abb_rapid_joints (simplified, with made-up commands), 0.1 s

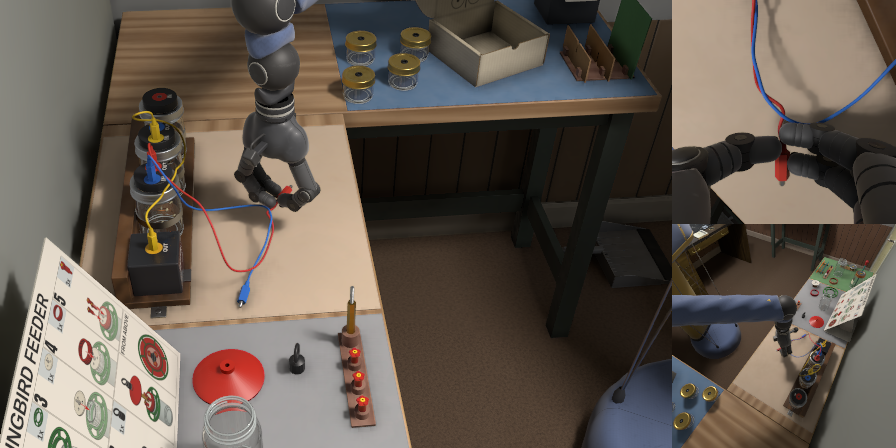R joints 73 46 -86 73 -78 -10 173, 859 -440 54, 1 0 -100, 54 -84 1, 1, tips 0 -14 158, 15 5 160, -15 14 160. Torso joints 838. Camera 1263 558 953, -34 -67 -66, -89 45 1
MoveAbsJ [73.1,45.6,-85.6,73.1,-78.5,-9.7,173.4], v10, fine, tool0;
g_MoveTo 0.9;
Set_thumb [0.0,-13.8,158.5];
Set_index [15.2,5.0,159.6];
Set_middle [-15.2,14.2,160.0];
Set_torso [838.3];

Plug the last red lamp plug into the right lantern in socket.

MoveAbsJ [73.2,45.8,-85.5,73.4,-79.0,-9.4,173.5], v40, fine, tool0;
g_MoveTo 0.0;
Set_thumb [0.0,-8.9,155.9];
Set_index [15.2,2.8,158.4];
Set_middle [-15.2,9.4,158.2];
